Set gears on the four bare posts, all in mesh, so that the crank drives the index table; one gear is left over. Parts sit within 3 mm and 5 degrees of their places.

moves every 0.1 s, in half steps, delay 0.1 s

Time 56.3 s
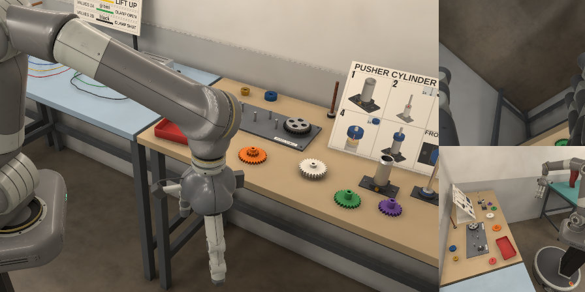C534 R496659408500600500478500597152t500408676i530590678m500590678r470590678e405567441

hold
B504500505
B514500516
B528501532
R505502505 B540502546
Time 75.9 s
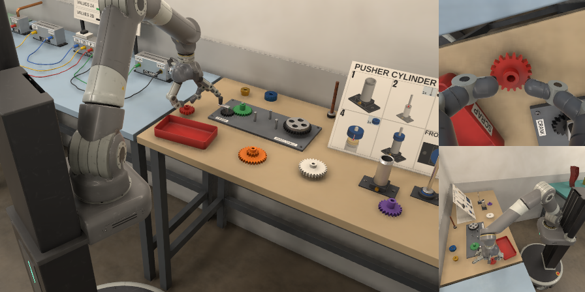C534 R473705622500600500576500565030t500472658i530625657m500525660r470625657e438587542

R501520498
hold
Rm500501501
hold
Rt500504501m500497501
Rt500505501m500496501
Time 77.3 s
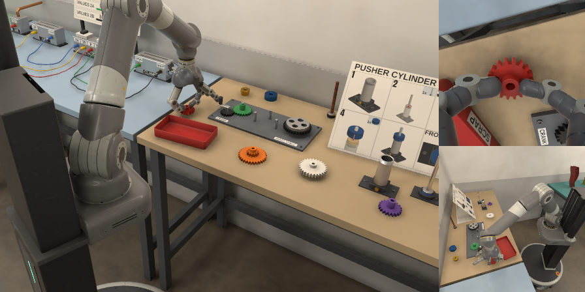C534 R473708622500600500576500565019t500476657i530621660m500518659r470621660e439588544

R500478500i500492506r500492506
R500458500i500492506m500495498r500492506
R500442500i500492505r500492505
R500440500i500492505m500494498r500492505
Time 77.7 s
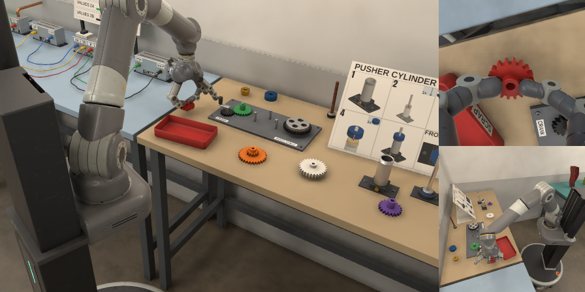C534 R473702622500600500576500565018t500477657i530612667m500518659r470612667e439587542

R500462500i500492505r500492505
Ri500492505r500492505
R500500500i500492505r500492505
Ri500493504r500493504
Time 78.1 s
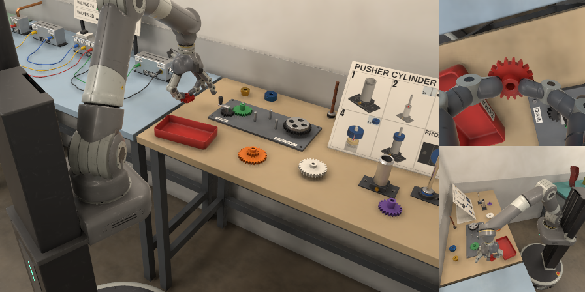C534 R473695622500600500576500565017t500477657i530602673m500518659r470602673e438584539

R501496498
R504476498500498500500
R512454496500496500500
R539442486500492500500
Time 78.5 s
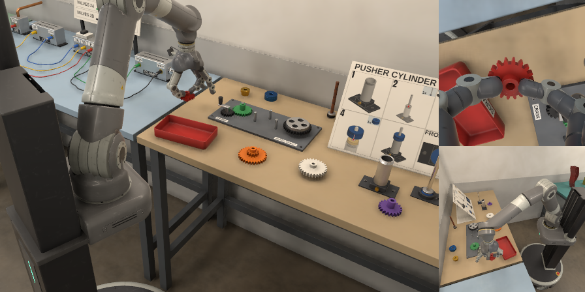C534 R474691622500600500576500565017t500477657i530597676m500518659r470597676e438584539

R568444477500488500500
R592462469498484499500
R601480468498482499500
R602494466500482500500
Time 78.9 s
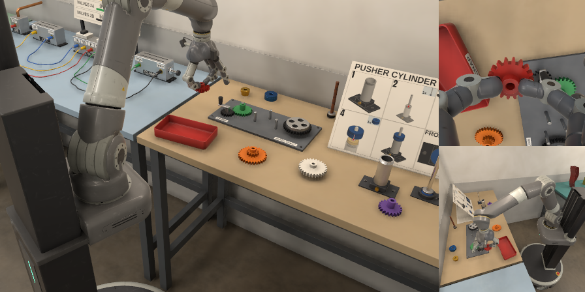C534 R490681616501600500568500573017t500477657i530597676m500518659r470597676e443581534

R603498465500484500500
R604502463500484500500e542516503
R603504465500484500500
R602510466498484499500
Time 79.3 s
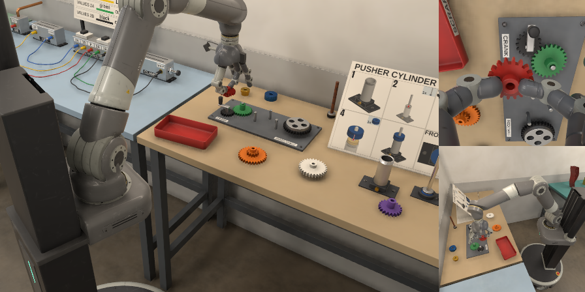C534 R513681609500600500558500581017t500477657i530597676m500518659r470597676e453584534

R603516465498482499500
R602522466501482498500
R599528467501484498500
R593534468501488498500
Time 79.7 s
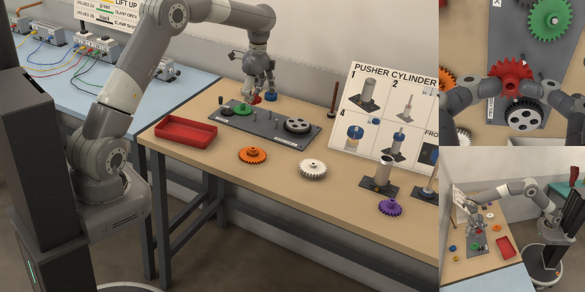C534 R536685601500600500546500589017t500477657i530597676m500518659r470597676e465590535

R584538471500490500500
R565530477
R545522485501498498500
R522510493
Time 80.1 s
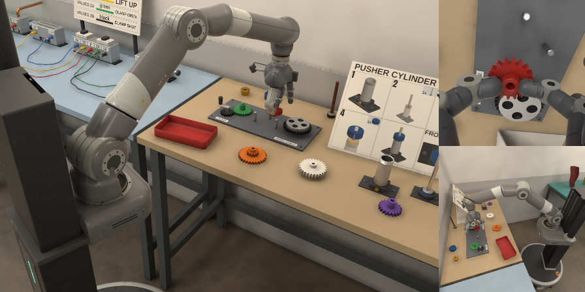C534 R553693595500600499541501591017t500477657i530597676m500518659r470597676e477599536

hold
hold
hold
R500502497500502500500
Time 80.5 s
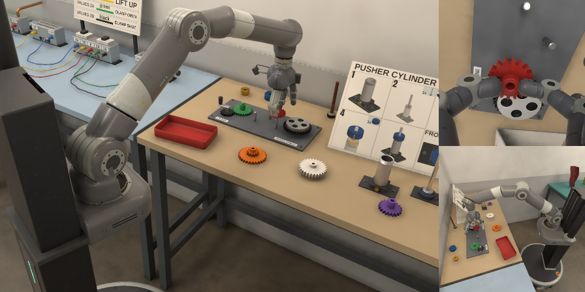C534 R554693595500600500540500591017t500477657i530597676m500518659r470597676e479600535

R500506497
R501510498500502500500
R501512498
R500518497
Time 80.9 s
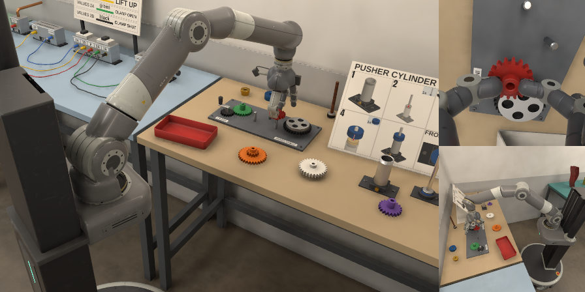C534 R554695594500600500542500591017t500477657i530597676m500518659r470597676e479601536

R498524499
R500526500
R500526500
R500520500
